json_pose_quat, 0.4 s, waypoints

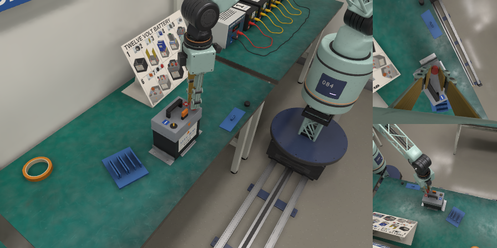R 879 -365 201, 0 0 -100, 61 80 0, 26. Base. Camera 1579 75 932, -58 -38 -72, -58 81 3
{"arm": {"position": [0.879, -0.365, 0.201], "rotation": [0.002, 0.320, 0.948, 0.000], "gripper": 0.026}, "base": [0.000, 0.000, 0.000]}

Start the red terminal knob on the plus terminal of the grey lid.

{"arm": {"position": [0.879, -0.365, 0.199], "rotation": [0.002, 0.456, 0.890, -0.001], "gripper": 0.022}}
